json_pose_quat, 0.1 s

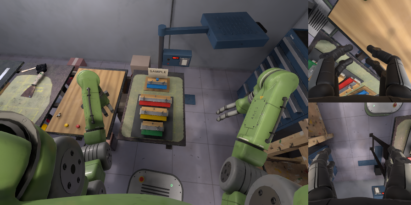R 434 -311 204, 0 0 -100, 0 100 0, 126, tips 18 -74 147, 18 74 147, -18 74 147, -18 -74 147. L 428 341 98, 0 -1 -100, 66 75 -1, 31, tips 18 23 146, 18 -23 147, -18 -24 146, -18 23 147. Base. Camera 101 12 781, 52 9 -85, 17 -99 0
{"right": {"position": [0.434, -0.311, 0.204], "rotation": [0.001, 0.000, -1.000, 0.000], "gripper": 0.126, "thumb": [0.018, -0.074, 0.147], "index": [0.018, 0.074, 0.147], "middle": [-0.018, 0.074, 0.147], "ring": [-0.018, -0.074, 0.147]}, "left": {"position": [0.428, 0.341, 0.098], "rotation": [0.003, 0.350, 0.937, -0.004], "gripper": 0.031, "thumb": [0.018, 0.023, 0.146], "index": [0.018, -0.023, 0.147], "middle": [-0.018, -0.024, 0.146], "ring": [-0.018, 0.023, 0.147]}, "base": [0.000, 0.000, 0.000]}

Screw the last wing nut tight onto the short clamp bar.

{"right": {"position": [0.433, -0.311, 0.204]}, "left": {"position": [0.426, 0.398, 0.098], "rotation": [0.000, 0.309, 0.951, 0.000], "index": [0.018, -0.024, 0.147], "middle": [-0.018, -0.023, 0.146], "ring": [-0.018, 0.024, 0.147]}}
